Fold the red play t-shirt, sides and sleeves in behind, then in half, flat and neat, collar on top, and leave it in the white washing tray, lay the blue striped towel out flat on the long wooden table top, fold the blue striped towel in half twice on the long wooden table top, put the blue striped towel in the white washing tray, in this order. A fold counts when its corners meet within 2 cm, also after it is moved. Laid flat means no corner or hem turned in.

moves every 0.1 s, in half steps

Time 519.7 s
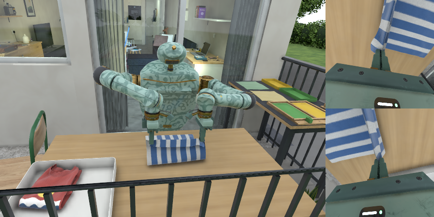C527 R493643449500600493513493401002e431575487 L554644457501600493487507599002e616604494

R500500500 B446495500
B454496500
B465498500
B480499500
hold
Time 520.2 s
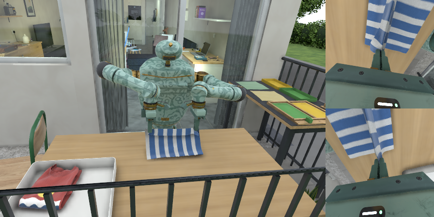C527 R490643470500600493513493401002e428575509 L551644478501600493487507599002e613604516

hold
hold
hold
hold
hold
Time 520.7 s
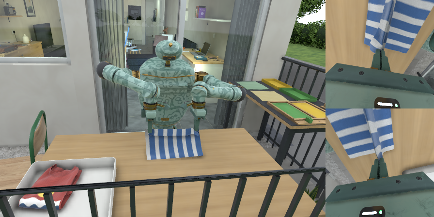C527 R490643470500600493513493401002e428575509 L551644478501600493487507599002e613604515

hold
hold
R500504510497500500500 L500504510497500500500
R501512519494500499500 L500512517494502499500
R500518527494502499500 L501518524493502500500
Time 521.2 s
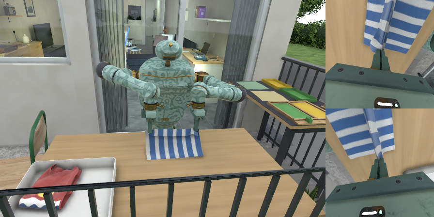C527 R490645472500600491513491401002e427575509 L551646480501600491488509599002e614605516

R501520532493502500500 L501520529493502500500
R502526536492502499500 L501524532493502500500
R502526536492502499500 L502528533492502499500
R499528533492502499500 L501528532492500499500
R500528530490500500500 L501528529492500499500
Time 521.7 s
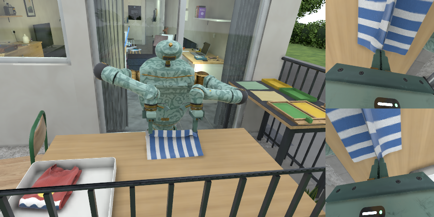C527 R490652481501599484511484402002e424577510 L551653488501599483489517598002e619610519

R500528530490500500500 L500528527490500500500
R500528527490500500500 L499530526490500500500
R499530526490500500500 L499530523490500500500
R499532523490500500500 L499530523490500500500
R498532521492500499500 L500530520490502500500
